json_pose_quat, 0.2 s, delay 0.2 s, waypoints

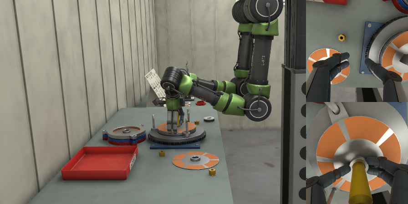R 439 6 59, 0 0 -100, -26 -97 0, 30, tips 0 -21 127, 12 27 130, -12 26 130. L 439 178 103, 5 -5 -100, 0 -100 5, 36, tips 0 27 145, 12 -26 146, -12 -26 146. Base. Camera 301 1611 519, 15 -97 -20, -99 -14 -6
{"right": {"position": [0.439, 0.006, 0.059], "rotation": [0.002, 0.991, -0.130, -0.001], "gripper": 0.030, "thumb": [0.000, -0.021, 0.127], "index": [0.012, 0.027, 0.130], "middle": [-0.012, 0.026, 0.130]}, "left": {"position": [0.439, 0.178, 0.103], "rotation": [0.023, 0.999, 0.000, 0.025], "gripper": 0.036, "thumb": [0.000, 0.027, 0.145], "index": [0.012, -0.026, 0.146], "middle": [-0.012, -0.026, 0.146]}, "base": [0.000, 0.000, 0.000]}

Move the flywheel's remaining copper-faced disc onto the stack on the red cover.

{"right": {"position": [0.439, 0.006, 0.084], "rotation": [-0.003, 0.992, -0.128, -0.001], "gripper": 0.015, "thumb": [0.000, 0.000, 0.115], "index": [0.012, 0.009, 0.123], "middle": [-0.012, 0.007, 0.122]}, "left": {"position": [0.438, 0.177, 0.103], "gripper": 0.037, "thumb": [0.000, 0.028, 0.145]}}
